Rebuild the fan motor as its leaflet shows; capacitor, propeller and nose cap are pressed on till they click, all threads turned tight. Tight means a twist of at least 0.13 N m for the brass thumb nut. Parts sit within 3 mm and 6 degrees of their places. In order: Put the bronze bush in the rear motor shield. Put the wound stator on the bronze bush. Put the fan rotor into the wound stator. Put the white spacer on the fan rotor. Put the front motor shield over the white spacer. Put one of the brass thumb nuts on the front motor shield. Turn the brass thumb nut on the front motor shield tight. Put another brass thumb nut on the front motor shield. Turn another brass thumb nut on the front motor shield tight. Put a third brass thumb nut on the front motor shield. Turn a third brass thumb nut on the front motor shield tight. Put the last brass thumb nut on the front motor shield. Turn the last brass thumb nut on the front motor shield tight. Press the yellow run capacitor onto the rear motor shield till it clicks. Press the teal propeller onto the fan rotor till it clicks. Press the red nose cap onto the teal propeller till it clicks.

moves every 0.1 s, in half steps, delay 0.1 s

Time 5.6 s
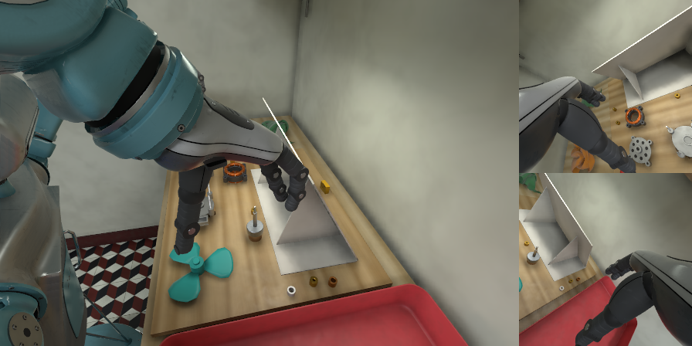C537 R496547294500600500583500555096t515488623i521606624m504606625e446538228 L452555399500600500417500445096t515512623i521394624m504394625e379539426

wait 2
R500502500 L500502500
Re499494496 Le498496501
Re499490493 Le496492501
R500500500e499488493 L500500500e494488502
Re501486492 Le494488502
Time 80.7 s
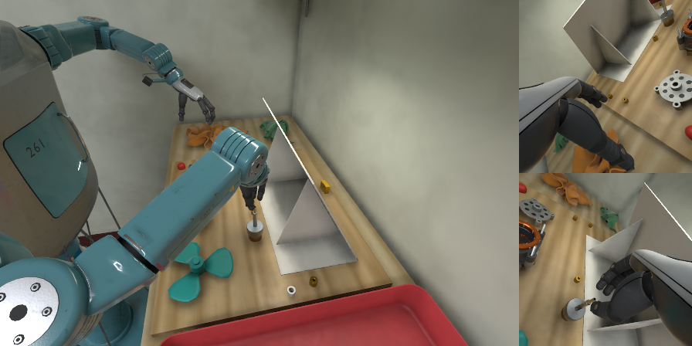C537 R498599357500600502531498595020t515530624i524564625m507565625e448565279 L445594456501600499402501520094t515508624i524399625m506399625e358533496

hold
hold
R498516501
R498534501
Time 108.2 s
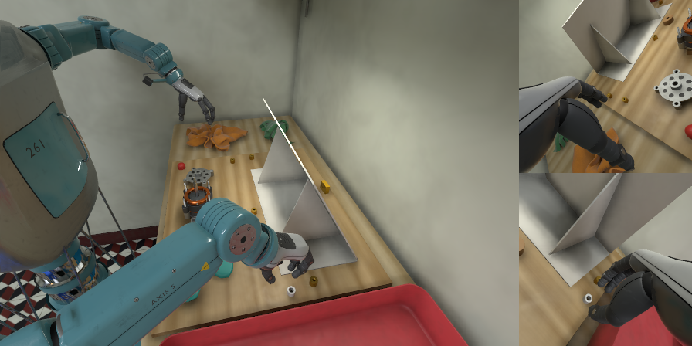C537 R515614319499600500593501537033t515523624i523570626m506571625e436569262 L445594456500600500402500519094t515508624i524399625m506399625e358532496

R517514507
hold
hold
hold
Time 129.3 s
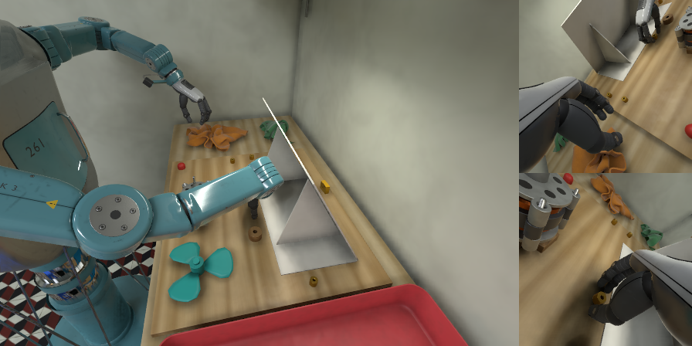C537 R497629379500600500492500600032t515524625i524570625m507570626e449568311 L445595456500600500402500520032t515477624i524429625m506430625e358533496

hold
Rt500503500i500498500m500496500
Rt500506500i500495500m500494500
hold
Rt500505500i500495500m500494500
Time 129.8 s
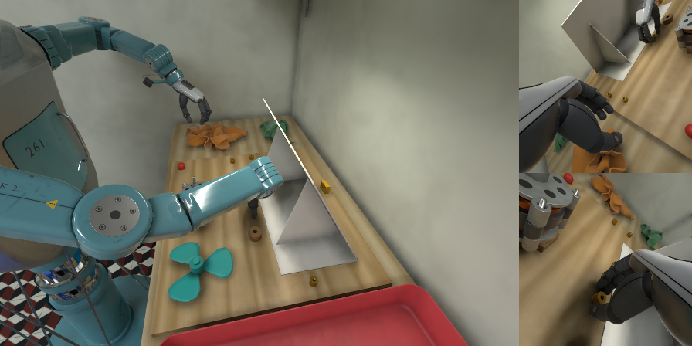C537 R497629379500600500492500600025t515527625i524567625m507566626e449568311 L445595456500600500402500520032t515477624i524429625m506430625e358533496

Rt500505500i500495500m500494500
Ri500495500m500494500
Rt500505500i500495500m500494500
Rt499500500i500495500m500499500
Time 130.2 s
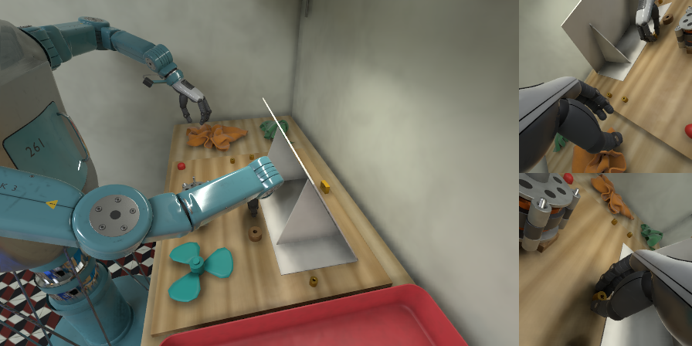C537 R497629379500600500492500600014t516532625i524561625m507560626e449568311 L445595456500600500402500520032t515477624i524429625m506430625e358533496

Ri500495500
Ri500495500m500500499
Rt500504499i500499500m500497499
Rt501509498i499499499m500495498
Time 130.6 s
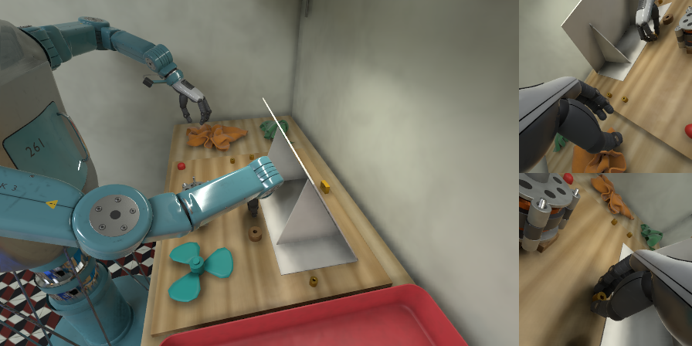C537 R497629379500600500492500600013t515531625i524557626m507560626e449568311 L445595456500600500402500520032t515477624i524429625m506430625e358533496

Rt502514496i499497498m499493497
Rt502514496i499495498m499493497
R500496500i499495498
R498474501t500512497
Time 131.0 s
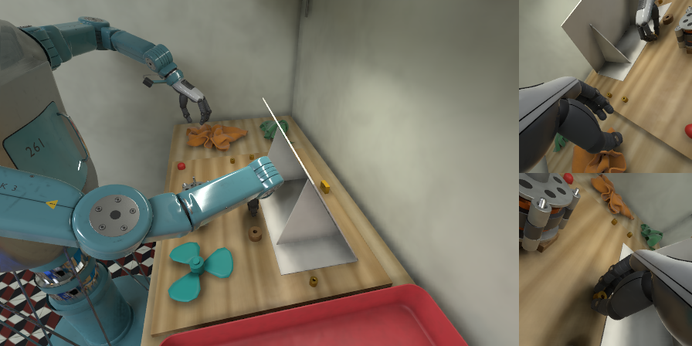C537 R497629379500600500492500600009t516534624i524557625m506559626e449568311 L445595456500600500402500520032t515477624i524429625m506430625e358533496

R496448501500496500500m500492497
R486432505502490499500e515476474
R471428507500482500500e514474477
R455436513500472500500t500512496
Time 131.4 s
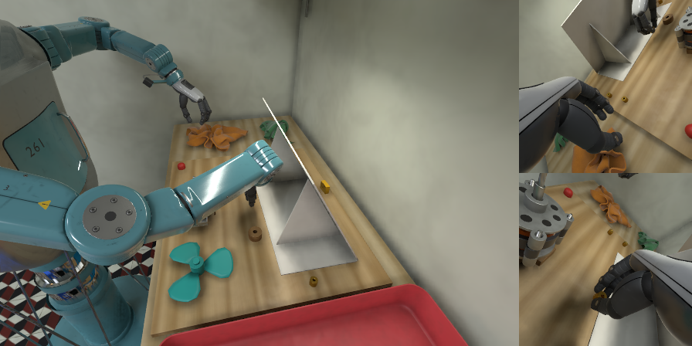C537 R495617380501600500487500599009t516534625i524557625m506559626e451566307 L445595456500600500402500520032t515477624i524429625m506430625e358533496

R444450517501464502500t500513495i499495498
R442466519500462503500
R441478517498462501500t499513496
R439484519500460500500
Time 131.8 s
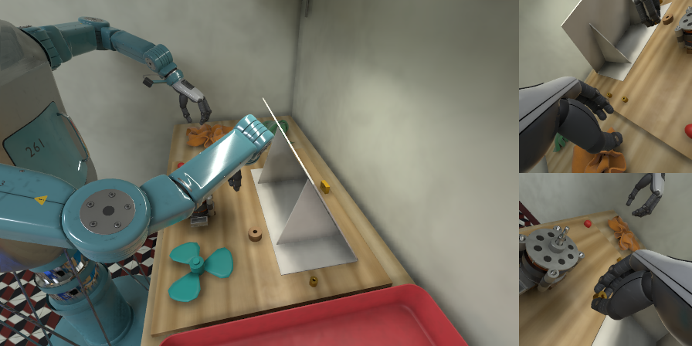C537 R482607384500600500459500591009t516534624i524556625m507559626e453562307 L445595456500600500402500520032t515477624i524429625m506430625e358533496

R439484519500460500500
R442484519500462500500
R444486517498464501500
R452488515500470503500
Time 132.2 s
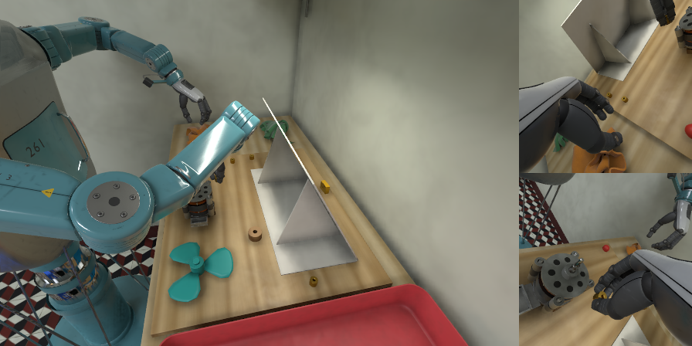C537 R471605387501600500438500578009t515534624i524556625m507559626e452562310 L445595456500600500402500520032t515477624i524429625m506430625e358533496

R467492510501478502500
R483496504500488500500
hold
hold
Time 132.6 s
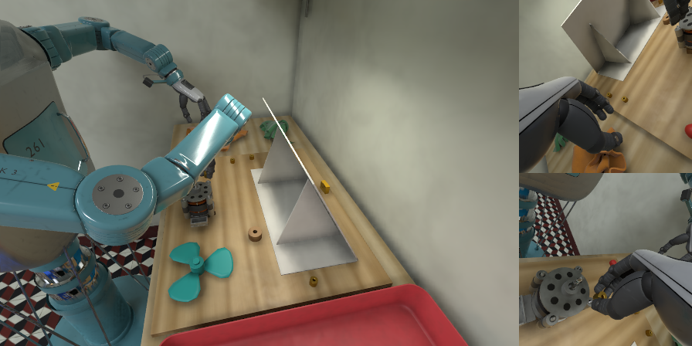C537 R465603389500600500427500569009t515534624i524556625m507559626e452562313 L445595456500600500402500520032t515477624i524429625m506430625e358533496

hold
R498508501i499496499m499491496
R498516501
R500518500
R500514500
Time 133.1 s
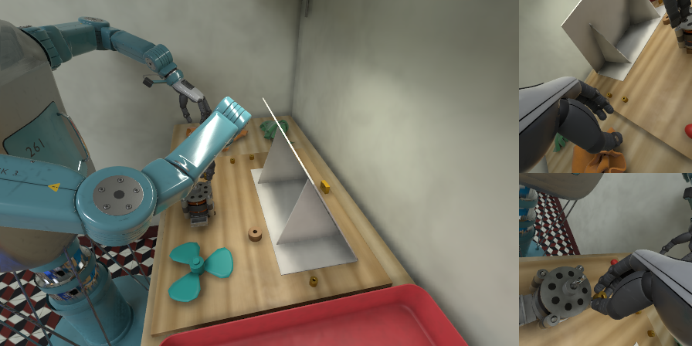C537 R464605389500600500427500569009t516534624i524556625m506559626e452563313 L445595456500600500402500520032t515477624i524429625m506430625e358533496

R500514500
R500512500
R500508500
hold
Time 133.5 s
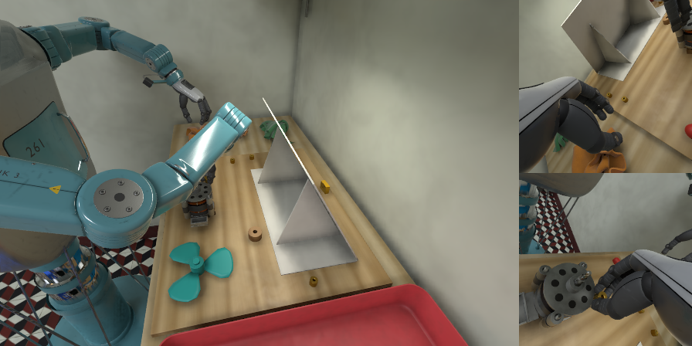C537 R464608389500600500427500569008t516534624i524556625m506559626e451564313 L445595456500600500402500520032t515477624i524429625m506430625e358533496

hold
R500502500500542500500e500510457
R500502500500584500500
R499502498500600500500
R500502500500602500500
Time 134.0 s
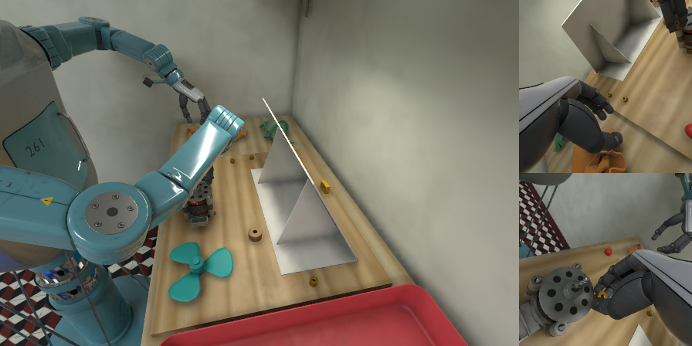C537 R464608389501600500451501587008t515534624i524556625m506559626e451566305 L445595456500600500402500520032t515477624i524429625m506430625e358533496

R502502499501602502500
R500502497503602500500
R500502497500602500500
R502504499500604500500
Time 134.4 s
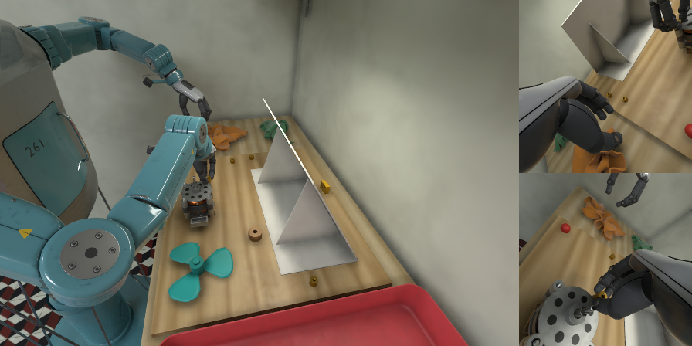C537 R464608389500600500531500595008t515535624i524556625m506559626e447573296 L445595456500600500402500520032t515477624i524429625m506430625e358533496

R502504499500604500500
R502502496500604500500
R502502496499604498500
R502502496499600498500t499512496
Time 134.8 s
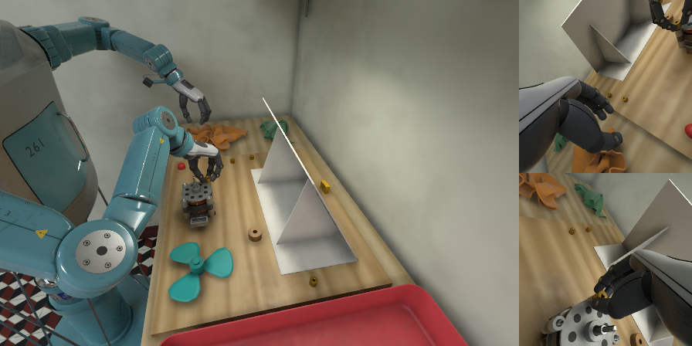C537 R464608390499600500583500556008t515535624i524556625m506559626e443579304 L445595456500600500402500520032t515477624i524429625m506430625e358533496

R499502496499578498500
R499502496497556500500
R499502496498546501500e494496539
R499502498500544500500e538446525
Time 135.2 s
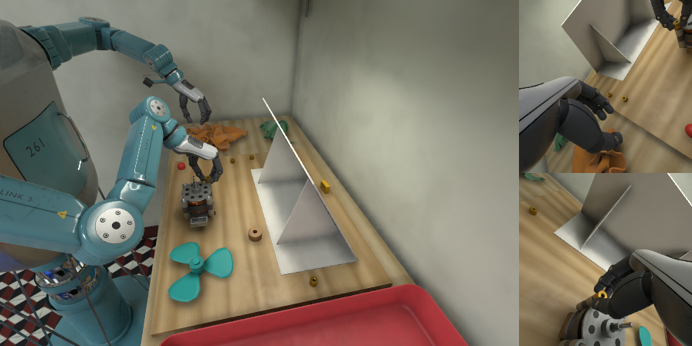C537 R464608390500600500600500501009t516535624i524557625m506559626e438582319 L445595457500600500402500520032t515477624i524429625m506430625e358533496

R497502500498548501500e571392523
R500504494498566501500e564366543
R500502494498582501500e534380560 L500500500
R499502493498592501500e506408571
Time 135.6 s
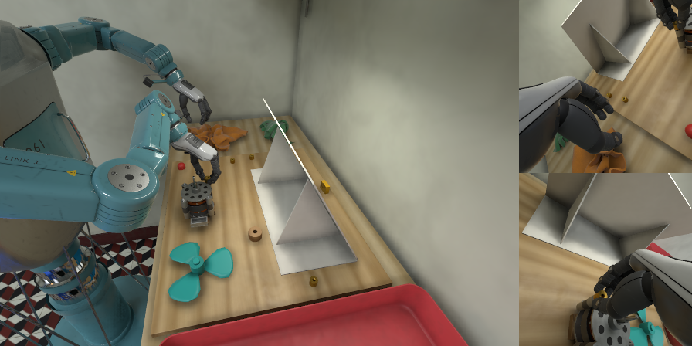C537 R464608390500600501593500463008t515535624i524557625m506559626e448564326 L445595456500600500402500520032t515477624i524429625m506430625e358533496

R499502493500594503500e488434569
R499500496500564503500
R497500497
R497502497500504500500
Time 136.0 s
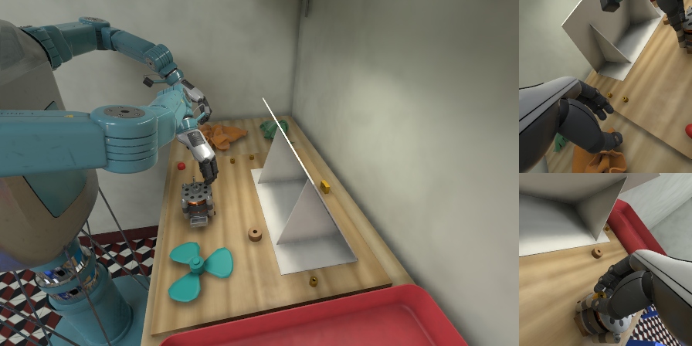C537 R465608389500600500556500417008t516534625i524557625m506557625e447549339 L445595457500600500402500520032t515477624i524429625m506430625e358533496

Rt497513496i498495498m500494497
hold
Rt498511497i499496499m500495498
R497502497500498503500t499504499i500499500m500498499
Rt501500500i501501500m500501500
R496502498498496501500t501499500i500502500
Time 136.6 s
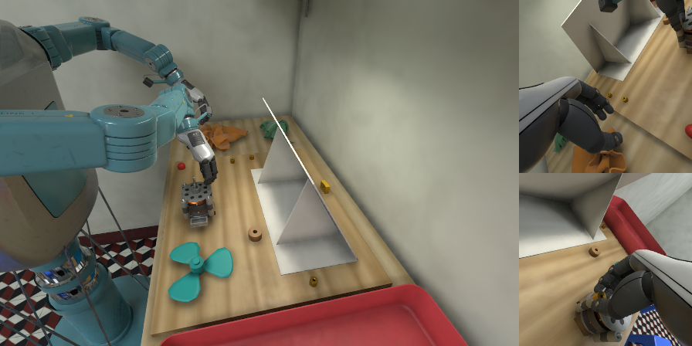C537 R465608389501600500554500416009t515533625i524556625m506557625e447549340 L445595456500600500402500520032t515477624i524429625m506430625e358533496

R497502500498490501500t500499500i500502500m500502500e505494496
R498502501501458502500t500499499i500502500m500503500
R500502500501422502500t499496499i500505500m500506500e529492448
R499500498501404502500t499497500i499506500e529508430
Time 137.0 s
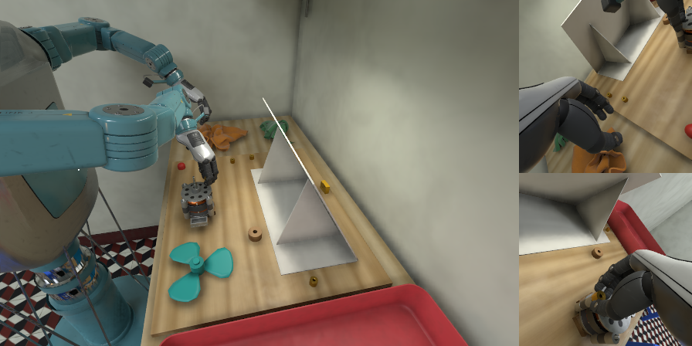C537 R464608389500600500565500424014t516531625i525559625m506559625e449548338 L445595456500600500402500520032t515477624i524429625m506430625e358533496

R500498500500400500500t499498500i499505500
R501500502500400500500t499501500i499502500
R501500502500400500500
R500500500501400502500t500501500
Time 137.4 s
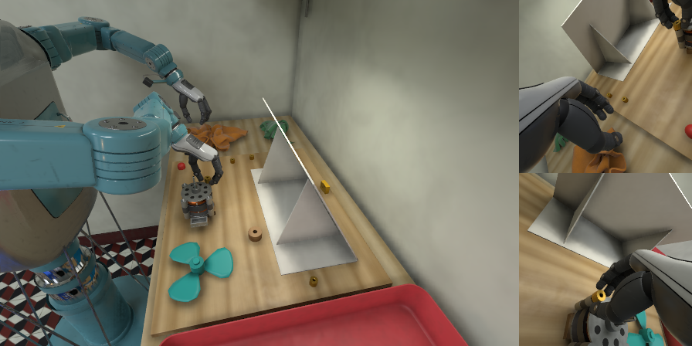C537 R465608389500600499599500487022t515528625i524565625m506564625e455547322 L445595456500600500402500520032t515477624i524429625m506430625e358533496

R500500500501400502500e516472417
R500500500501400502500
R501500502501400502500e506466434
R500500500501404502500
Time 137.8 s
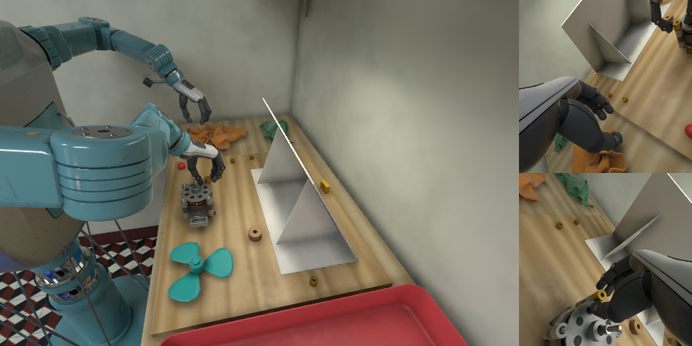C537 R464608389500600499582500558021t515529625i523565625m506564625e458541305 L445595456500600500402500520032t515477624i524429625m506430625e358533496

R500500500500408503500
R501498502501420502500
R504498502501434502500
R505498503501444502500
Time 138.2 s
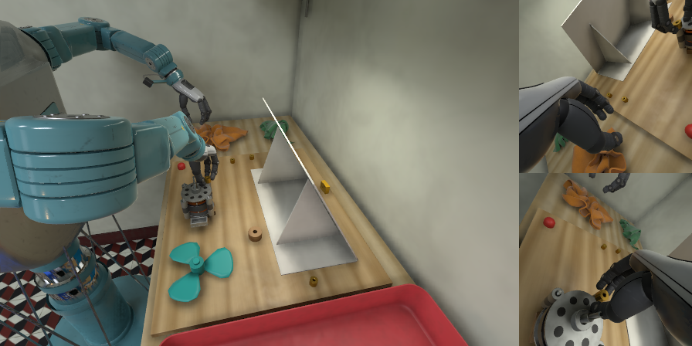C537 R464608389500600499528501596021t515529625i523565625m506564625e459533298 L445595456500600500402500520032t515477624i524429625m506430625e358533496

R505498503501444502500e500528500
R501500502500436500500e496574495
R500500500500428500500e491592505
R500500500500422500500
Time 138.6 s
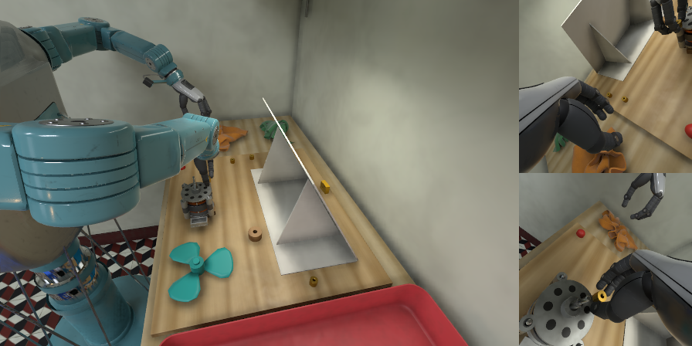C537 R465608389500600499484501599021t515529625i523565625m506564625e459538299 L445595456500600500402500520032t515477624i524429625m506430625e358533496

R500502500500410500500
R498500501500402500500
R498500501500398500500
R498500501500414500500
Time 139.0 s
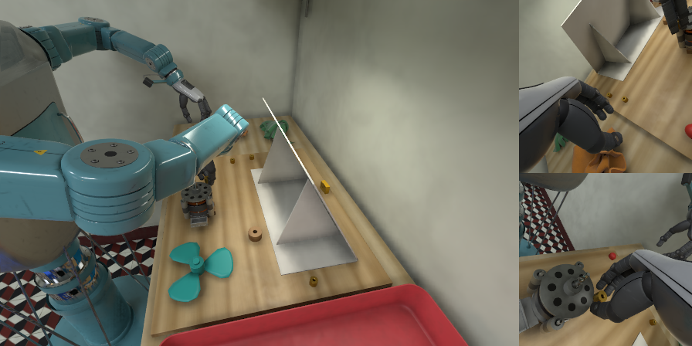C537 R464608389500600500428500570021t515529625i523565625m506564625e457549311 L445595456500600500402500520032t515477624i524429625m506430625e358533496

R498500501500452500500
hold
hold
hold
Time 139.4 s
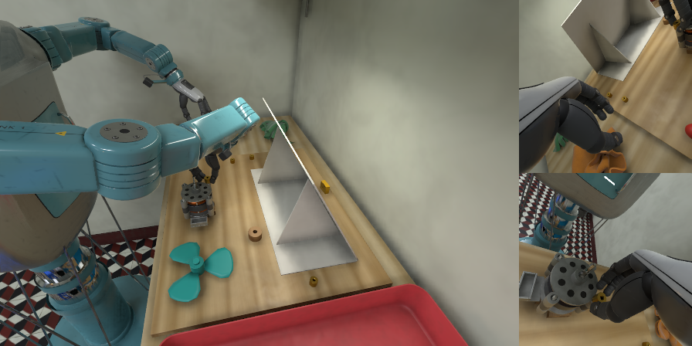C537 R464608389499600501407498536021t515528625i523565625m506564625e454549324 L445595456500600500402500520032t515477624i524429625m506430625e358533496

hold
hold
R503500500
hold
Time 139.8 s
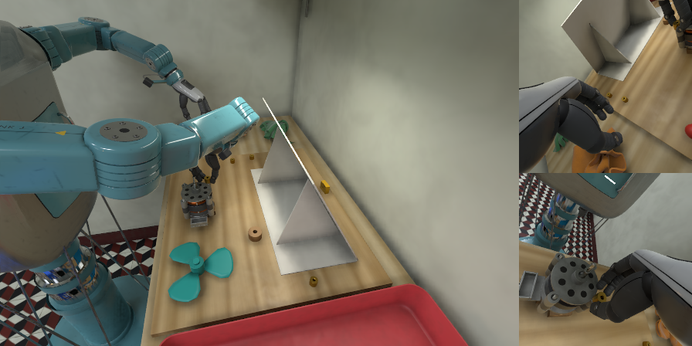C537 R464608389499600500407499536021t515529625i523565625m506564625e454549324 L445595456500600500402500520032t515477624i524429625m506430625e358533496

hold
hold
Rt500505500i500496500m501496500
R500500500499502498500t500506500m501495500
Ri500495500m500495500
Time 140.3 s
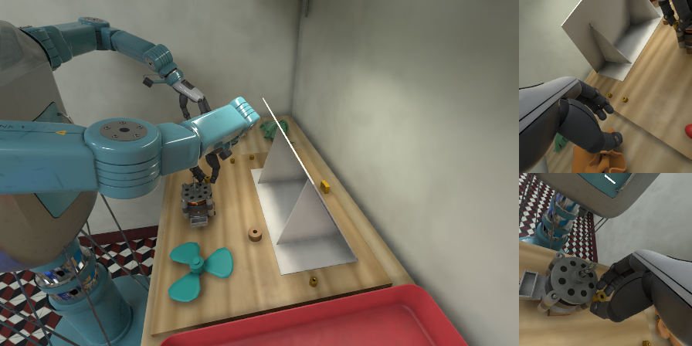C537 R464608389499600500407500537018t515530625i524563625m506562625e454549325 L445595456500600500402500520032t515477624i524429625m506430625e358533496

R500500500500502500500t500500499i500495500m500495500
Ri500495500m500495500
R500502500500504500500t500502500i500499500m500499500
Rt501509498i500499499m500499498
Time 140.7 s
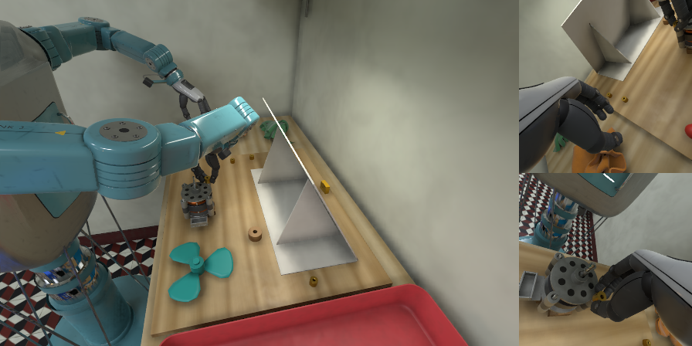C537 R464608389500600500407500538013t515530624i524558626m507558626e454549324 L445595456500600500402500520032t515477624i524429625m506430625e358533496

R502500499500504500500t501514497i499498499m499497498
R500500500t501516495i499495498m499494497
R498500501500510500500i499494498
R498500501502548499500e515498442
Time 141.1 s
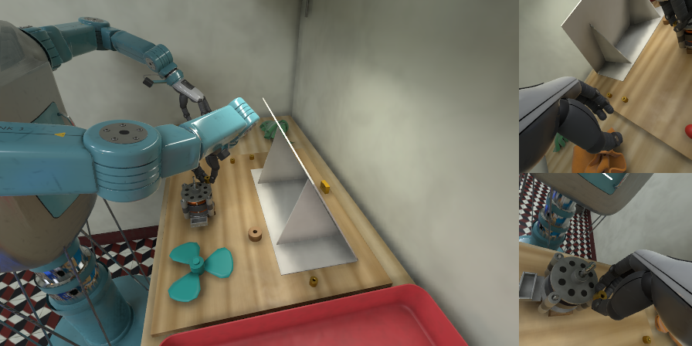C537 R465608389500600500409500541010t515534624i524559625m506558625e454549323 L445595456500600500402500520032t515477624i524429625m506430625e358533496

R500500500502588499500
R502500499500604500500
R502500499500606500500e510470411
R500500500503592500500
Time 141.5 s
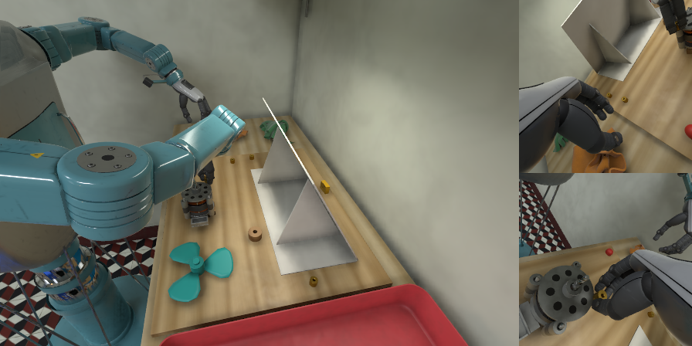C537 R465608389501600499450501586010t515534624i524559625m506558625e457549307 L445595456500600500402500520032t515477624i524429625m506430625e358533496

R502500499503578500500e507450462
R502500499501570502500
R500500500501568502500e500490484
R500500500500570500500e494534484
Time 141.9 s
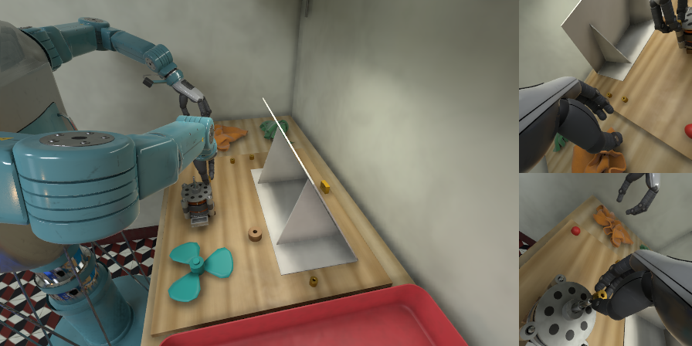C537 R465608389500600499505501600010t515534624i524559625m506558625e459539297 L445595456500600500402500520032t515477624i524429625m506430625e358534496

R500500500500572500500
R500500500500582500500t502512496i498493497m500493497
R503500500500598500500
R503500500500608500500
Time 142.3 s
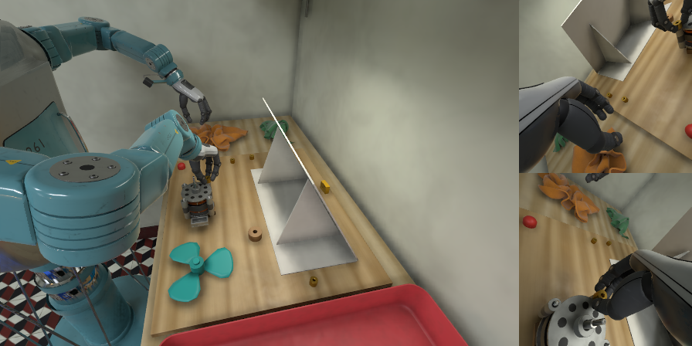C537 R464608389500600500558501581009t515535624i524559625m506558625e457546297 L445595456500600500402500520032t515477624i524429625m506430625e358533496

R503500500499612498500e492536579
R502500499499614498500
R502500499499614498500
R500500500499612498500t499513496i499493498m500495498e472520599
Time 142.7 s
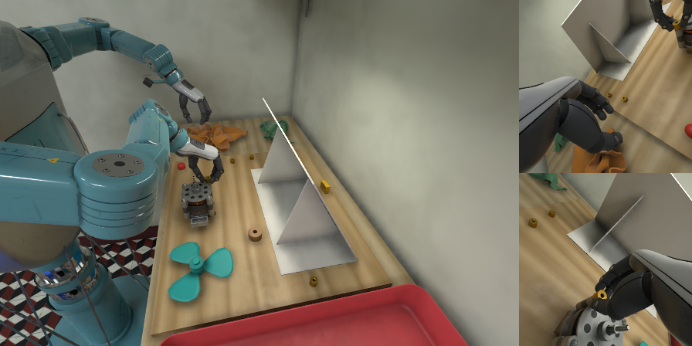C537 R465608389499600501599500513009t516534624i523559625m506557625e455554311 L445595456500600500402500520032t515477624i524429625m506430625e358533496

R499500498497612500500e474494597
R499500498497612500500e475472593
R499500498499610498500e476454585
R499498498499586498500e480458562
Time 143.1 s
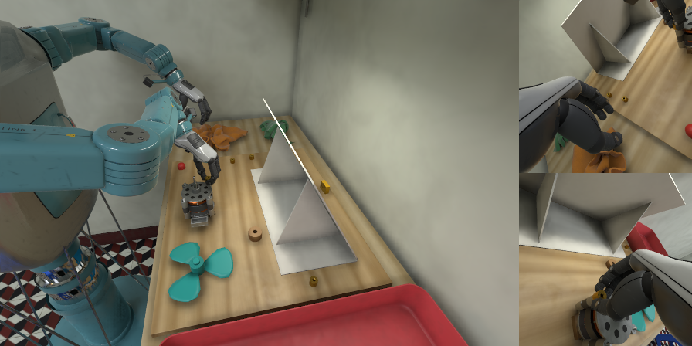C537 R465608389500600500576500435009t516534624i524559625m506557625e450555332 L445595456500600500402500520032t515477624i524429625m506430625e358533496

R499498498500544500500
hold
hold
hold
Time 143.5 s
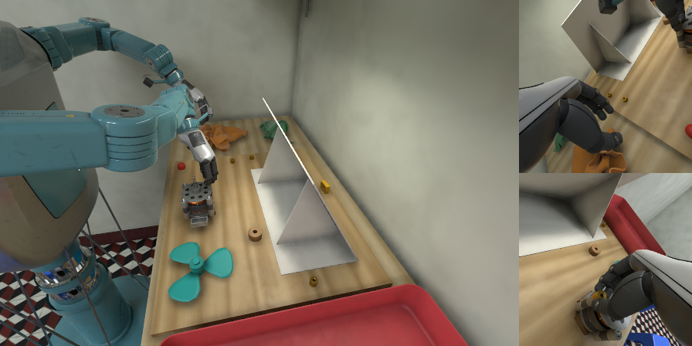C537 R465608389500600500554500416010t516534624i524559625m506557625e447549340 L445595456500600500402500520032t515477624i524429625m506430625e358533496

R500500500500496500500t500506498i499497499m500498499
Rt500499500i500499500m500499500
R499500498500496500500i500501500m500501500
R499500498500488500500t500499500i500502500m500502500
R500500500502454499500t500499500i500503500m500503500
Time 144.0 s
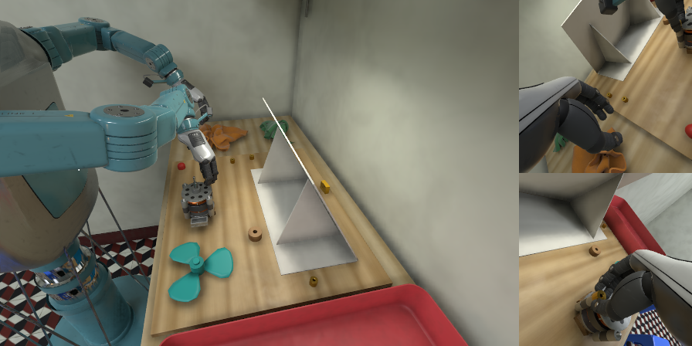C537 R465608389500600499555500416012t516532624i524560625m506558625e447549340 L445595456500600500402500520032t515477624i524429625m506430625e358533496

R501500502501420502500t500498500i500503500m500504500e528492447
R500500500501402502500t500497500i500503500e532496430
R500500500500398500500t500498500m500504500
R500500500500400500500t499499500
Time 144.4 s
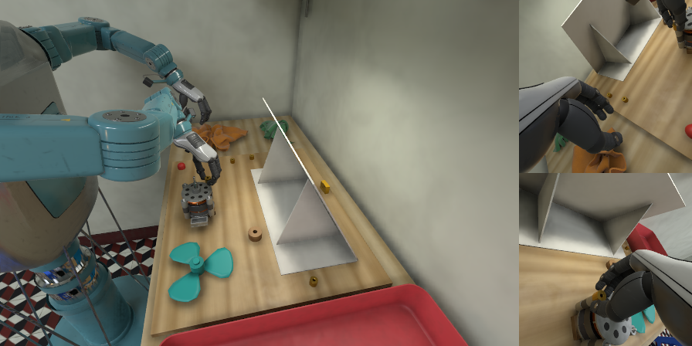C537 R465608389500600500588500453018t516530624i524563625m506562625e452548330 L445595456500600500402500520032t515477624i524429625m506430625e358533496

R500500500500400500500
R500500500501400502500
R500500500501400502500
R503500500501400502500
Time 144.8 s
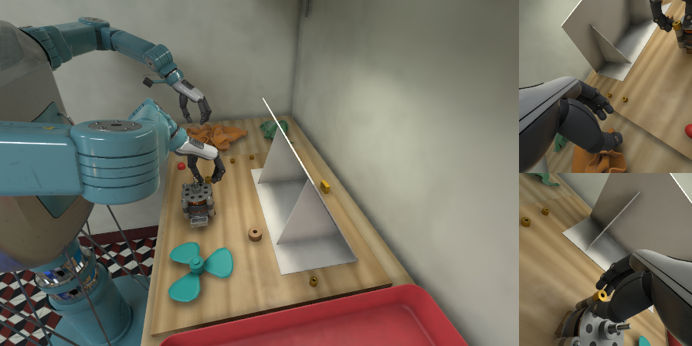C537 R465608389500600499597500526021t515529624i524564625m506564625e457544313 L445595456500600500402500520032t515477624i524429625m506430625e358533496

R500500500501400502500e505470432
R500500500501404502500
R502500499500410503500
R503500500501422502500
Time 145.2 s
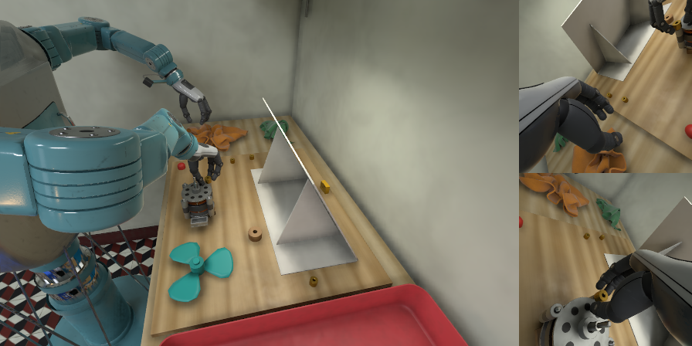C537 R464608389501600499554500584021t515529624i524564625m506564625e459538299 L445595456500600500402500520032t515477624i524429625m506430625e358533496

R505498503501436502500
R504498502501444502500
R503498503500444500500e500534500
R501500502500436500500e496578498
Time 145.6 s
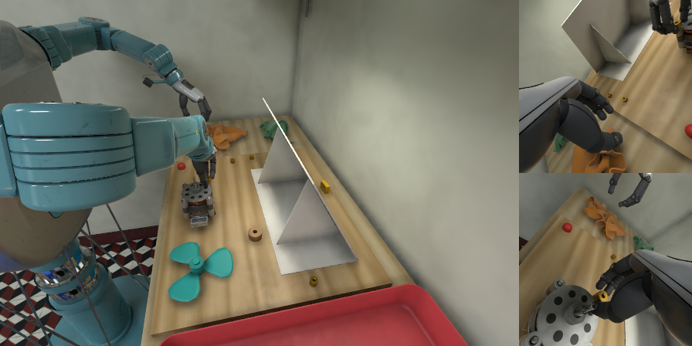C537 R465608389500600499506501600021t515529624i524564625m506564625e459532300 L445595456500600500402500520032t515477624i524429625m506430625e358533496

R500500500501428502500e491592511
R502500499501420502500
R500502500500408500500
R498502501500400497500
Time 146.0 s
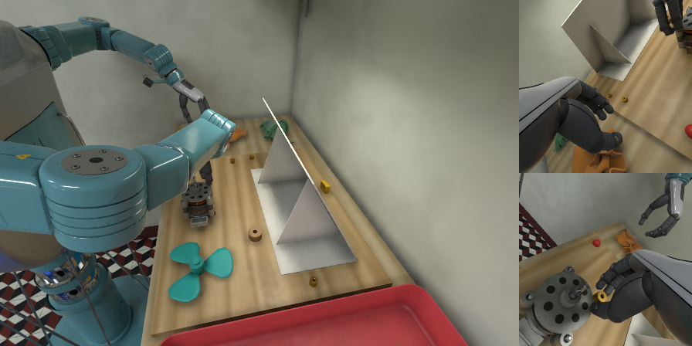C537 R465608389499600500456500590021t515529624i524564625m506564625e457547303 L445595456500600500402500520032t515477624i524429625m506430625e358533496

R498502501500398497500
R500498500500418500500
R498498501499456498500
hold
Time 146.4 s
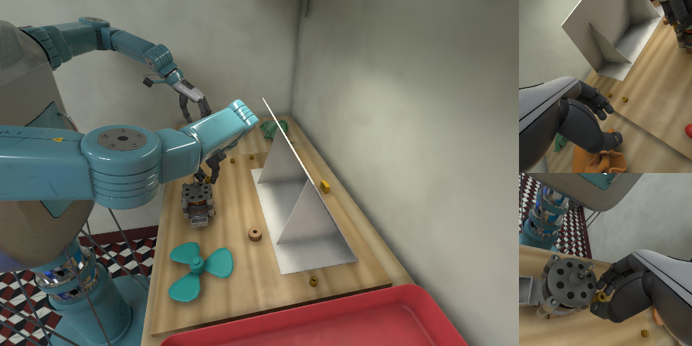C537 R464608390499600501408498538021t515529624i524564625m506564625e454550324 L445595456500600500402500520032t515477624i524429625m506430625e358533496

hold
hold
R501500502500502500500t500506500i500495500m500495500
hold
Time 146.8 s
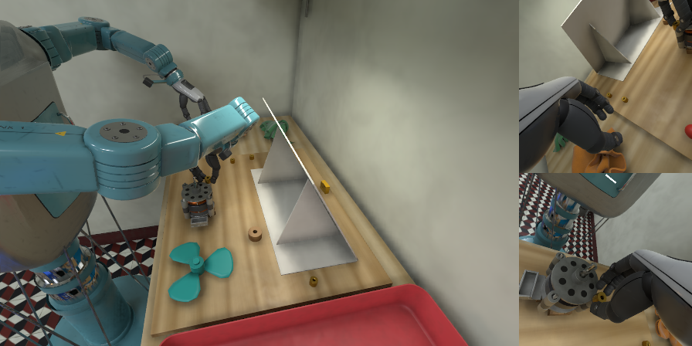C537 R464608389500600500407500536021t515529624i524564625m506564625e454549324 L445595456500600500402500520032t515477624i524429625m506430625e358533496

R502500499500502500500t500501500i500495500m500495500
R500500500499504498500i500495500m500495500
Ri500495500m500495500
R500502500500502500500i500494500m500495500
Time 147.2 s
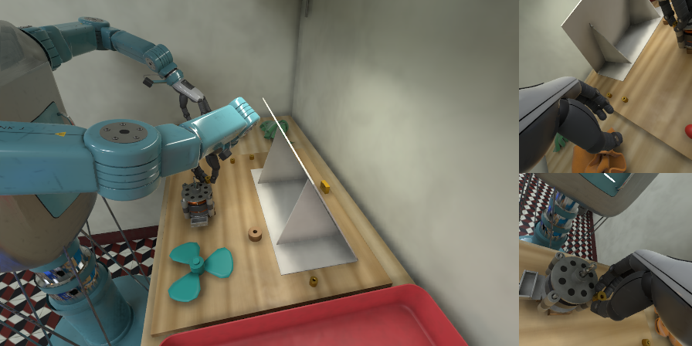C537 R465608389500600500408500538014t515530625i524558626m506558626e454549324 L445595456500600500402500520032t515477624i524429625m506430625e358533496

R502502499500502500500t500505499i499499499m500499499
R502500499500504500500t501511497i499498498m500498498
Rt501516496i498496498m499496497
R500500500500510500500i498494498m499494497
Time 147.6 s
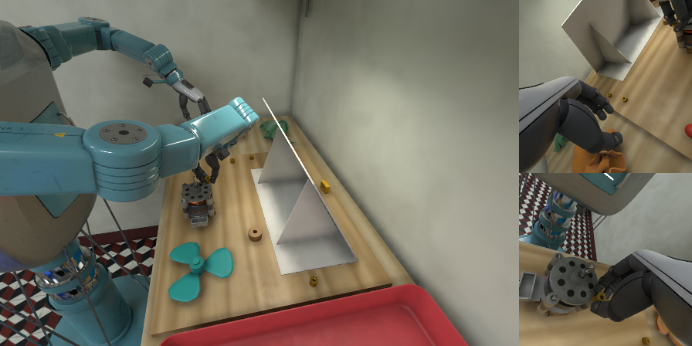C537 R465608389500600500408500540012t515531624i524557625m507558625e454550323 L445595456500600500402500520032t515477624i524429625m506430625e358533496

R501500502500548500500m499493497e514498446
R501502502500588500500i499493497
R502500499500604500500
R502500499500606500500e511470406
